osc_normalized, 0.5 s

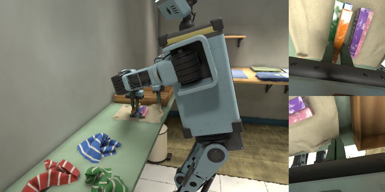R 253 -298 59, -9 1 -100, 0 -100 -1, 2. L 381 -169 47, 0 -1 -100, -100 3 0, 18. Base. Camera -40 988 548, 28 -90 -32, -96 -28 -3

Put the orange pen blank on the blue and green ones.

[0.000, 0.000, 0.000, 0.000, 0.000, 0.000, 0.95, -0.011, -0.057, -0.032, 0.007, 0.002, 0.002, 1.00, 0.000, 0.000, 0.000]
